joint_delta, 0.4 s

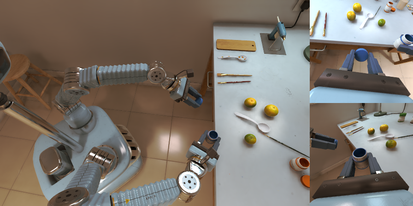R joints -30 -18 -58 108 -137 -39 -90, 484 -444 60, 88 32 -34, 34 -94 0, 40. L joints -69 51 -44 62 39 43 150, 552 -289 64, 47 -61 -63, -79 -61 0, 39. Torso joints 215. Camera 218 -514 704, 25 44 -86, 81 -59 -6

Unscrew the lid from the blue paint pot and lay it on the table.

R317573196356573419469490 L579606575347560432459490
